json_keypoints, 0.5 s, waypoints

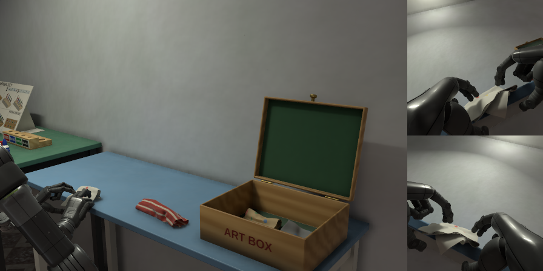R 446 -37 -1, 83 44 -34, 34 7 94, 58, tips 15 11 124, 24 83 125, 7 83 125, -10 40 66, -21 39 60. L 442 54 -6, 84 -44 -33, -34 7 -94, 58, tips 15 -10 125, 24 -83 126, 7 -83 126, -10 -40 66, -21 -39 59. Base. Camera -374 -1277 615, 74 62 -25, 64 -77 -1
{"right": {"points": [346.2, -89.8, 38.9, 433.2, -40.1, -37.8, 459.6, -34.6, 34.9], "thumb": [14.8, 10.6, 124.2], "index": [23.9, 82.9, 125.2], "middle": [6.5, 83.2, 125.1], "ring": [-9.8, 40.1, 65.9], "little": [-20.8, 39.3, 59.6]}, "left": {"points": [341.7, 105.9, 34.0, 429.0, 56.1, -42.2, 455.1, 50.9, 30.7], "thumb": [14.9, -10.4, 124.6], "index": [24.0, -83.3, 125.7], "middle": [6.6, -82.9, 125.9], "ring": [-10.0, -39.8, 66.0], "little": [-21.2, -39.1, 59.2]}, "base": [0.0, 0.0, 0.000]}

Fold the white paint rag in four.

{"right": {"points": [345.1, -90.8, 43.7, 434.2, -40.7, -27.1, 456.4, -36.1, 34.1], "thumb": [14.8, 18.2, 124.3], "index": [23.8, 76.2, 125.2], "middle": [6.5, 76.6, 125.1], "ring": [-9.9, 40.1, 65.5], "little": [-21.4, 39.3, 59.3]}, "left": {"points": [339.2, 106.7, 38.1, 428.7, 56.5, -32.1, 450.5, 52.2, 28.9], "thumb": [15.4, -18.4, 124.7], "index": [23.9, -76.8, 125.7], "middle": [6.6, -75.9, 125.5], "ring": [-10.0, -40.8, 66.0], "little": [-21.2, -39.1, 60.0]}}
